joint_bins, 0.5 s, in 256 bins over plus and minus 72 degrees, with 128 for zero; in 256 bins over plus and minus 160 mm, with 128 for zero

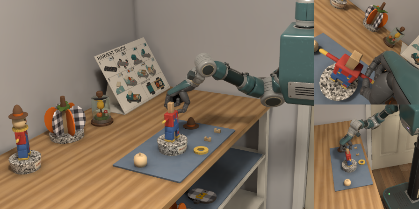R joints 26 30 -29 118 25 -87 43, 524 -99 136, 0 15 -99, 100 0 0, 0, tips 18 37 106, 19 54 107, 6 45 63, -10 44 55, -22 42 50. Torso joints 789. Base. Camera -116 1485 816, 39 -85 -35, -92 -40 -5

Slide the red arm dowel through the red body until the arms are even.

99 133 125 141 73 177 141 0 128 128 128 128 128 128 128 128 128 128 128 128 128 128 128 129 128 128 128
